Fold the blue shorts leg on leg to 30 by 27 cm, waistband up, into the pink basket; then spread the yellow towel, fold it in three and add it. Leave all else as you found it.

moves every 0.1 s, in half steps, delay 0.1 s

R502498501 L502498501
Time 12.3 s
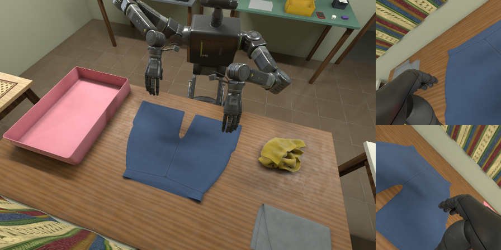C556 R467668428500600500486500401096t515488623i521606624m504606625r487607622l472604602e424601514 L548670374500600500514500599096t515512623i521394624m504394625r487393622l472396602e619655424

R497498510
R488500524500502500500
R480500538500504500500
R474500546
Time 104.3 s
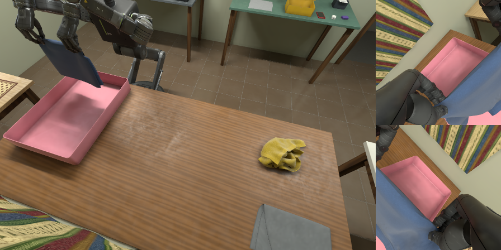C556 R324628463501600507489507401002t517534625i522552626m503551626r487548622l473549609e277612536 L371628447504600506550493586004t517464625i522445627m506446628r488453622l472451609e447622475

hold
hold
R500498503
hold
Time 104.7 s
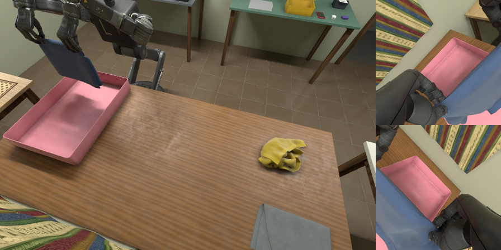C556 R324628463501600507489507401002t517534625i522552626m503551626r487548622l473549609e277612536 L371628447504600506550493586004t517464625i522445627m506446628r488453622l472451609e447622474

hold
hold
hold
hold
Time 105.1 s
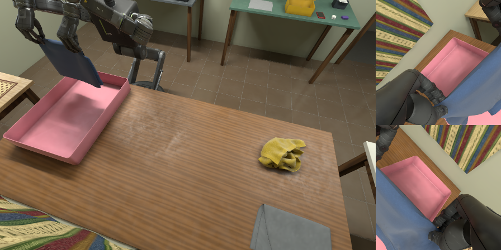C556 R324628463501600507489507401002t517534625i522552626m503551626r487548622l473549609e277612536 L371628447504600506550493586004t517464625i522445627m506446628r488453622l472451609e447622474

hold
hold
hold
hold
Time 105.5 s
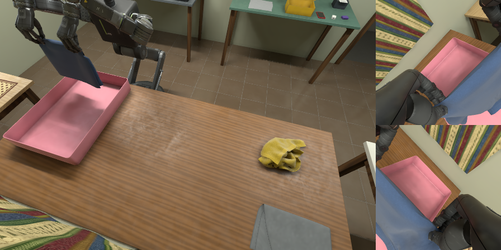C556 R324628463501600507489507401002t517534625i522552626m503551626r487548622l473549609e277612536 L371628447504600506550493586004t517464625i522445627m506446628r488453622l472451609e446622475

hold
hold
R507502508 L507504508
R510508513 L510510513e519502502
R513514518 L513514518e526496506
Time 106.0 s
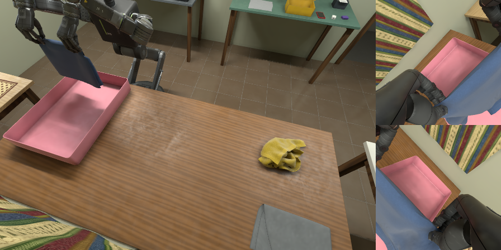C556 R325629463501600507489507401002t517534625i522552626m503551626r487548622l473549609e277612536 L371629448504600506550493586004t517464625i522445627m506446628r488453622l472451609e448622475

R512516520 L515514520501500498500e526498506
R512518520503500500500 L515516520e523504503
R512518520 L513518518
R513520518 L513520518
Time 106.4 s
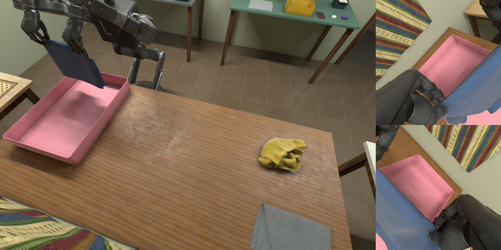C556 R327632466501600507489507401002t517534625i522552626m503551626r487548622l473549609e275613537 L374632451504600507550492586004t517464625i522445627m506446628r488453622l472451609e452622475

R513524518 L515524517
R513524518501498498500 L515524517503500500500
R512526517503498500500 L513526518
R510528516 L512528517
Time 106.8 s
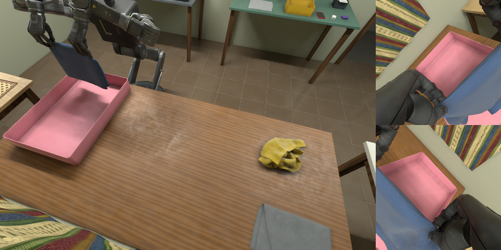C556 R330638470501600509490509401002t517534625i522552626m503551626r487548622l473549609e274615537 L377638454505600508550491586004t517464625i522445627m506446628r488453622l472451609e456625475

R509530515 L509530515501498498500
R507532513501500498500 L507530511
R504532511 L505532509501500498500
R501536508503500500500 L504536508503500500500
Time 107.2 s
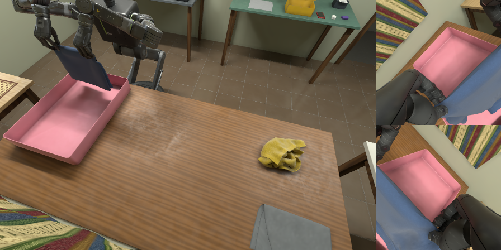C556 R331644472501600510490510401002t517534625i522552626m503551626r487548622l473549609e272618537 L378644456505599509549490587004t517464625i522445627m506446628r488453622l472451609e459629475

R501540506504500501500 L503540505504500498500
R501542506 L502542504
R500544503506500499500e494516498 L502544504504500498500
R499542502 L500542503504500498500
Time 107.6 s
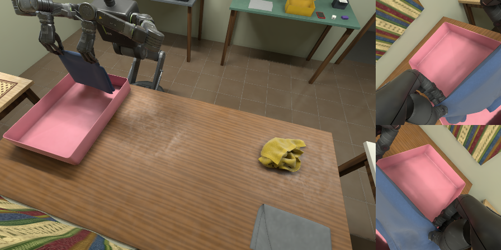C556 R332653473501599512490512401002t517534625i522552626m503551626r487548622l473549609e271622536 L379652457506599511549488586004t517464625i522445627m506446628r488453622l472451609e460633474

R498540499504500498500 L498542499
R496540492503500500500 L498540490503500497500e504514498
R494540482504500501500 L494540482504500498500
R490540474504500501500 L493538474504500498500
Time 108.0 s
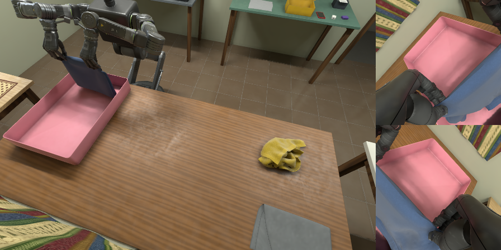C556 R331661472502599515490515402002t517534625i521552626m503551626r487548622l473549609e270625535 L378661456508599513548485586004t517464625i522445627m506446628r488453622l472451609e461636474

R489538468506500499500 L489538468504500498500
R488538467 L491538467503500497500
R488536467503500500500 L489536466503500497500
R489536468503500500500 L489536468
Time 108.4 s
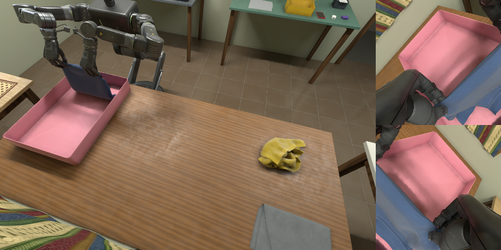C556 R329668466502598518491518402002t517534625i521552626m503551626r487548622l473549609e271629533 L377668451509598516548482586004t517465625i522445627m506446628r488453622l472451609e459640473

R489534468503500500500 L489534468503500500500
R489536468503500500500e510516485 L489536468503500500500
R488534467503500500500e513514484 L489534466e478528492
R488534467503500500500 L489534466501500498500e479526494
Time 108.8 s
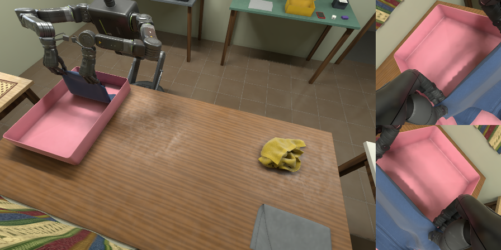C556 R327676459502598520491521403002t517534625i521552626m503550626r487548622l473549609e273633529 L374676443510598518548479585004t517465625i522445627m506446628r488453622l472451609e456645471

R488532464503500500500 L489532466501500498500
R489532466 L489532466503500500500
R489530466503500500500 L489530466503500500500
R488530467 L489532466
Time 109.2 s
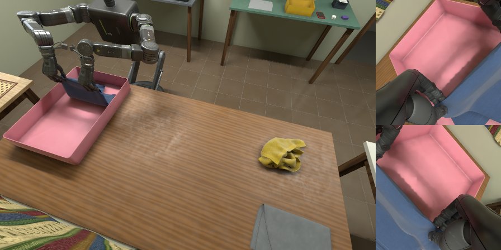C556 R325683452502597523491523403002t517534625i521552626m503550626r487548622l473549609e276637526 L372683436511597520548477585004t517465625i522445627m506446628r488453622l472451609e452648470

R488530467 L489530466501500498500
R488532467502500501500 L489530468501500498500
R489530468 L489528468
R488530470503500500500 L491528470501500498500
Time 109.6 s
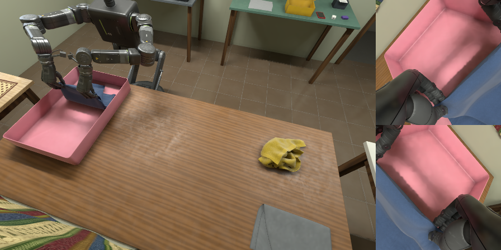C556 R323690445502597524491524403002t517534625i521552626m503550626r487548622l473549609e279641522 L370690429512597521547475585004t517465625i522445627m506446628r488453622l472451609e447651470

R488528470 L492528468
R490526471 L491528470
R490526471 L491528470500500500500
R490526471502500501500 L490526471
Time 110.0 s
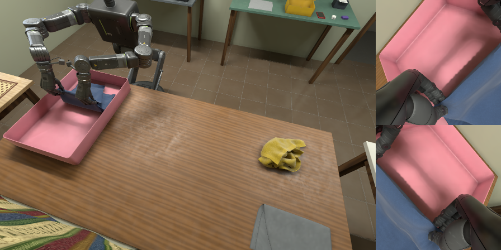C556 R321696439503597525491526404002t517534625i521552626m503550626r487548622l473549609e283645519 L368696423513597522547474584004t517465625i522445627m506446628r488453622l472451609e442654469

R490526471 L491524473501500498500
R491524473e529510480 L491524473
R492522475500500500500 L493522474
R492520475 L492522475500500500500
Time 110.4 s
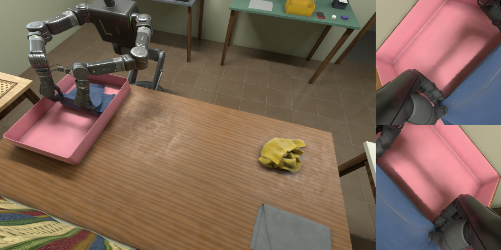C556 R319701433502596527491527404002t517534625i521552626m503550626r487548622l473549609e288647516 L366701417513596523547473584004t517465625i522445627m506446628r488453622l472451609e437655469

R492520478503500500500 L493520477
R490518477 L493518477501500498500
R492518478 L493516477
R492516478 L492516478
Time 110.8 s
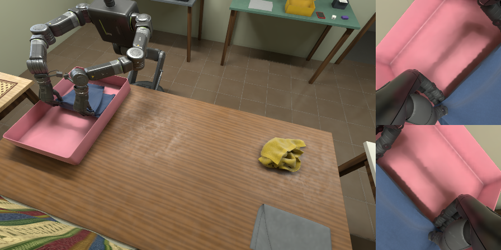C556 R317705428503596528491528404002t517534625i521552626m503550626r487548622l473549609e292649513 L364705412514596524547472584004t517465625i522445627m506446628r488453622l472451609e432657469

R493516479500500500500 L493516479500500500500
R495512481 L495514481
R494512482 L495512483
R493512484502500501500 L495512483501500498500
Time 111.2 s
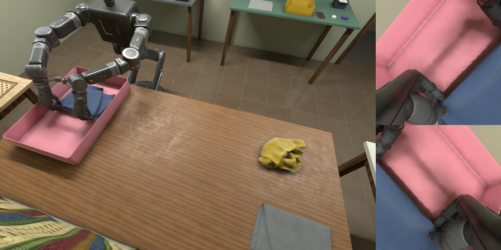C556 R316709423503596528491528405002t517534625i521552626m503550626r487548622l473549609e300652510 L363709407514596525547471584004t517465625i522445627m506446628r488453622l472451609e425658470

R494512488 L496510486
R498506493 L496506492
hold
hold
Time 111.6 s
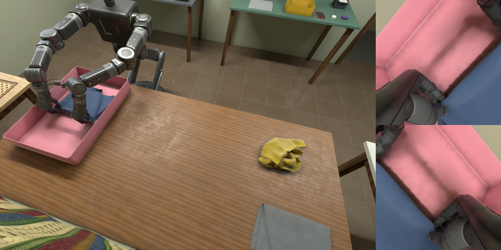C556 R315711420502596529491529405002t517534625i521552626m503550626r487548622l473549609e306653508 L362711405515596526547470583004t517465625i522445627m506446628r488453622l472451609e419657471

R499498504
hold
hold
hold
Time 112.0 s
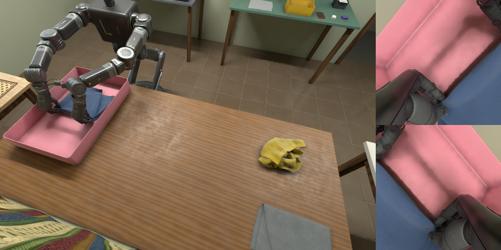C556 R315711421502596529491529405002t517534625i521552626m503550626r487548622l473549609e305653508 L362711405515596525547471584004t517465625i522445627m506446628r488453622l472451609e420657471

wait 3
Rt504546474i496472485m502486492l499501500 Lt505455474i496528486r500499500l500499500
Rt502531486i498486494m502497496r499508501l497509501 L502498501t502469486i498515493m499507495r499491501l499493501
R499498502t499502497i500509499m500517500r499521502l497518502 Lt499498497i499489500m498489498r499477501l498480502
Rt497483500i500525499m499529501r500524500l499527500 Lt498518500i499480500m499479499r499476501l500473500
Rt497477500i500525498m499523499r500523500l501521499 Lt498523500i498478498m500483498r501477499
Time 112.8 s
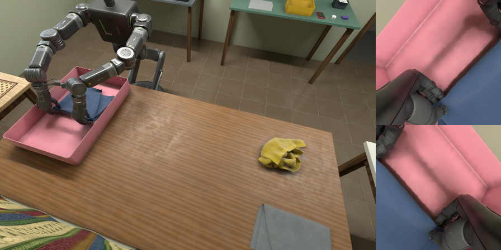C556 R315711420502596529491529405015t517534623i521561626m504566626r486565623l470566611e306653508 L362711405515596525546471584015t516466623i522436627m504436626r487434623l470433611e419657471

Rt498475500i500522498m500514498r501513499 L500496503t499524500i499482497m500483498
Ri500507499m500503498r501507499l502507499 Lt500510500i500493499m500493499l501493499
Rt500496500 Lt500502500i500499500
Rt500503501i500497501 Lt500498501
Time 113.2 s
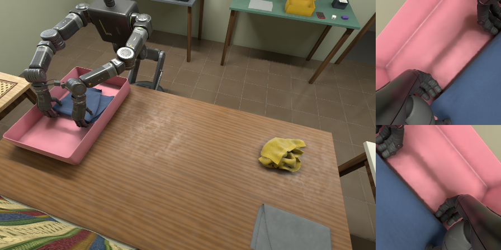C556 R315711420502596529491529405054t515510623i521580624m504579625r488578622l472580609e306653508 L362711404515596525547471584051t515487624i521420625m504421625r488421622l472420609e419657471

Rt500505501 Lt500498500
R500496503 L500496503
L499496502
R502496501
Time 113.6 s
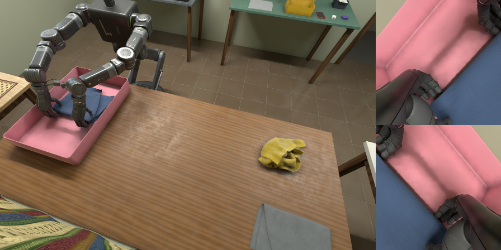C556 R315711420502596529491529405049t515515624i521578625m504579625r488579622l472581609e306653507 L362711404515596525547471583049t515485624i521421625m504421625r488421622l472419609e419657471

L499496502
hold
R500496503
L500496503
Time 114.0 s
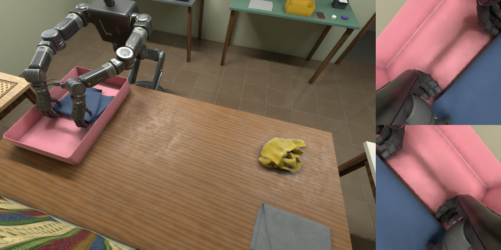C556 R315711420502596529491529405049t515515624i521578625m504579625r488579622l472581609e307653507 L362711404515596525547471583049t515485624i521421625m504421625r488421622l472419609e418657471

R500496503 L499496502
R500496503
L499496502
R500496503
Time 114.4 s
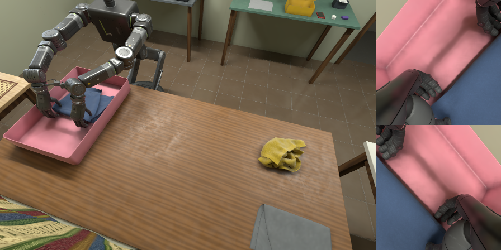C556 R315710419502596529491529405049t515515624i521578625m504579625r488579622l472581609e308653507 L361710404515596525547471583049t515485624i521421625m504421625r488421622l472419609e417657471

hold
hold
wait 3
R499496507
R501496508
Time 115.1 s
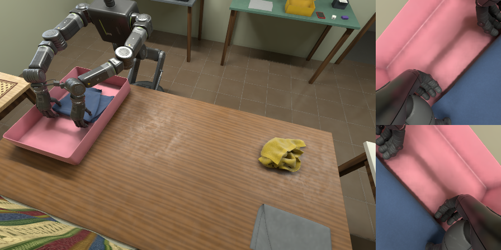C556 R315710419502596529491529405049t515515624i521578625m504579625r488579622l472581609e309653507 L361710404515596525547471583049t515485624i521421625m504421625r488421622l472419609e417657471

hold
hold
L502498504
hold
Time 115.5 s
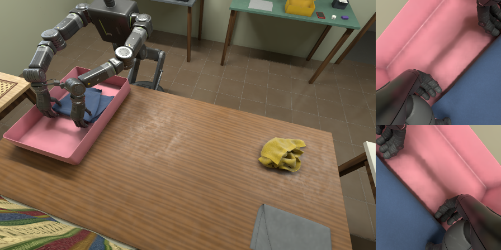C556 R315710419502596529491529405049t515515624i521578625m504579625r488579622l472581609e308653507 L361710404515596525547471583049t515485624i521421625m504421625r488421622l472419609e417657471

R501494506 L502494504
R499482504498500499500 L500482503499500502500
R499468502496500499500 L502466501497500503500
R499458502494500501500 L502456501495500503500
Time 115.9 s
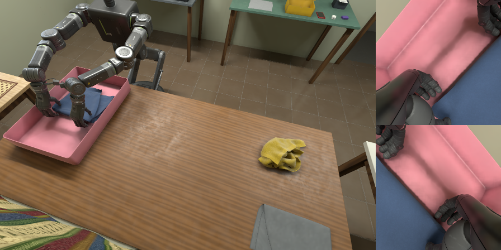C556 R315708419503596529491529405049t515515624i521578625m504579625r488579622l472581609e307652507 L361709403514596525547471584049t515485624i521421625m504421625r488421622l472419609e418656471

R500454503494500501500 L500452503495500503500
R499450504494500501500 L500450503495502503500e510474498
R501448506494500501500 L502446504
R501444511 L505444509496502502500
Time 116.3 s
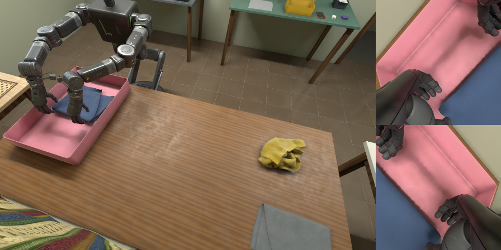C556 R315699419502597524491524403049t515515624i521578625m504579625r488579622l472581609e302647509 L361698403512597521548475584049t515485624i521421625m504421625r488421622l472419609e422651470

R502442517497500500500 L509444515
R503440525498498499500e470466515 L515440523
R504438534498498499500 L522438530499502502500
R503436544498498499500 L528436538
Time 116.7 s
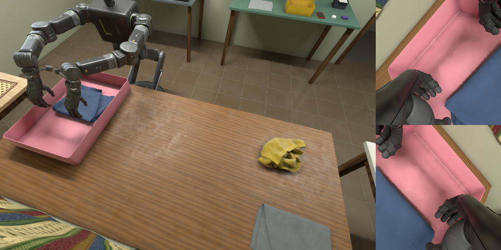C556 R315687423502597523492523403049t515515624i521578625m504579625r488579622l472581609e296641512 L364687406512597520549477584049t515485624i521421625m504421625r488421622l472419609e429647469

R507436552497498500500 L533438545499502502500
R508438557497498500500 L535438549499502502500
R506442559498498499500 L537442553499502502500e562478503
R506446559498498499500 L536446552
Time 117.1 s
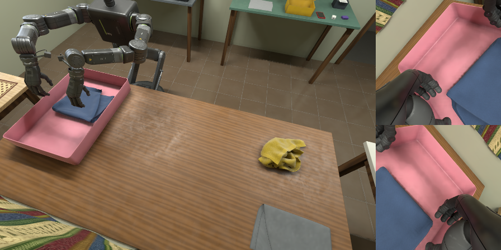C556 R316677432502598521493521402048t515515624i521578625m504579625r488579622l472581609e288636517 L370677414511598518550479584049t515485624i521421625m504421625r488421622l472419609e438645469

R506448559498498499500 L536450552499502502500
R508454557e469474532 L534454550
R508458557498498499500 L534458550
R508462557 L531460551500502500500
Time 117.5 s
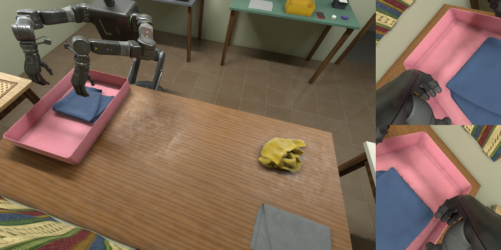C556 R318667444502598519494520402048t515515624i521578625m504579625r488579622l472581609e278630525 L377667425510598517551480584049t515485624i521421625m504421625r488421622l472419609e452640471

R506464559 L530464552
R508466557500500500500 L531466551499502502500
R509468559 L531470551
R509472556497498500500 L530472549
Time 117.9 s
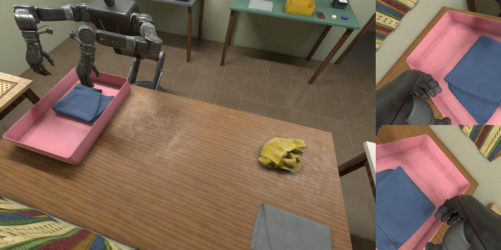C556 R319661453502598519495519402048t515515624i521578625m504579625r488579622l472581609e274628530 L382662433510598516552481583049t515485624i521421625m504421625r488421622l472419609e458639473

R507476555 L528476548500500500500
R506480551e483486525 L526480544
R506482546 L523482542499502502500
R507486542500500500500 L521484538
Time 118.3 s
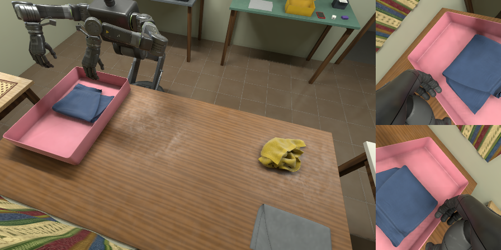C556 R320657464502598517495517402048t515515624i521578625m504579625r488579622l472581609e269625537 L388657443509598515553482583049t515485624i521421625m504421625r488421622l472419609e466638475

R507488536 L518486532e522492510
R504492524 L511492522
hold
hold
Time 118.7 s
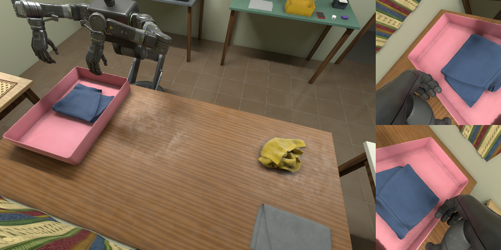C556 R321655469502599517495517402048t515515624i521578625m504579625r488579622l472581609e267625539 L391656447508599515553483583049t515485624i521421625m504421625r488421622l472419609e469637477

hold
hold
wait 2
R500498500
hold
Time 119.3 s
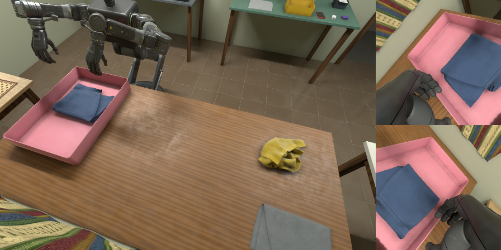C556 R321655469502598517495517402048t515515624i521578625m504579625r488579622l472581609e267624539 L391656447509598515553483583049t515485624i521421625m504421625r488421622l472419609e469637477

hold
hold
R506506502498496499500t500503500i500497500m500497501r500497500l500497500 L494506501497498500500t500502500i500499500m500498500r500498500l500498500
R514514501498492499500t500509500i500491500m500492501r500491500l500492500 L490516497497496500500
R522522502497490500500t500512500i500488500m500488500r500488500l500489500 L487526494496496502500
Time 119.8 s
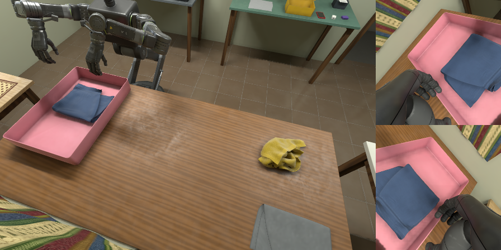C556 R322656469502599517497517402046t515516624i521577625m504577625r488577622l472579609e267625539 L390657447508599514552483584050t515486624i521421625m504420625r488420621l472418609e469638477

R524524502497490500500t500511500i500488500m500487500r500488500l500489500 L485530493496494502500i500499500
R527528501497488500500t500510500i500488500m500487500r500488500l500488500 L484534495495494503500
R529530503497486500500t500509500i500495500m500495500r500495500l500495500 L483536496495492503500
R530536501497484500500t500504500i500495500m500495500r500495500l501494500 L484540495492492504500
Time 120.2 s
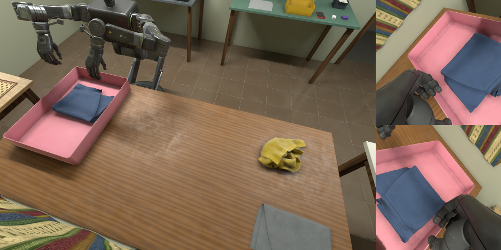C556 R327662469500599516505516401017t515530624i521562626m504562626r488562622l472565609e268628537 L387663445506599512550486586052t515487624i521420625m504419625r488419621l472417609e468641476

R530538501497484500500t500504500 L483544492492492504500
R530542501498484499500t501508497i500494498m500496498 L483548492492492504500
R530542501496484499500t500502500i500499500m500499500e502518491 L483550492493492502500
R530544501496482499500 L483552492492492504500
